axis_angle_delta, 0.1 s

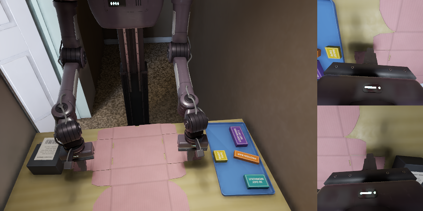R 508 -216 82, 6 0 -100, 9 -100 0, 0. L 508 213 83, 6 0 -100, -9 -100 -1, 0. Base. Camera 954 27 824, -72 9 -69, 11 99 1

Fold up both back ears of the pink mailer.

right position: -0.2 -0.5 -2.2; rotation: -0.10 0.98 0.17 3.7; gripper: 0.0
left position: -0.3 0.3 -2.3; rotation: -0.01 0.99 -0.15 3.3
base: 0.0 0.0 0.0
